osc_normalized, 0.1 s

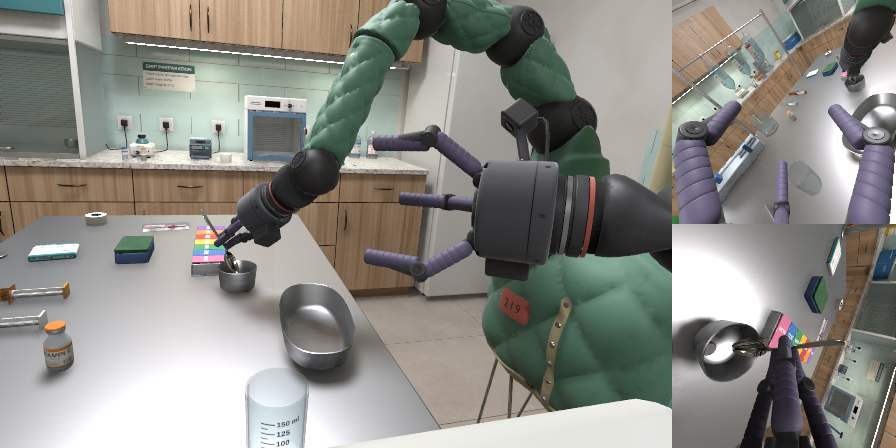R 644 -288 87, 57 -52 -63, 73 -3 68, 11. L 503 124 260, 75 -66 -7, -66 -73 -14, 102. Camera 649 485 343, -27 -93 -27, -96 26 6

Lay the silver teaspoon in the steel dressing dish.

[-0.014, 0.029, 0.057, 0.071, 0.050, -0.037, 0.88, 0.000, 0.000, 0.000, 0.000, 0.000, 0.000, -1.00]
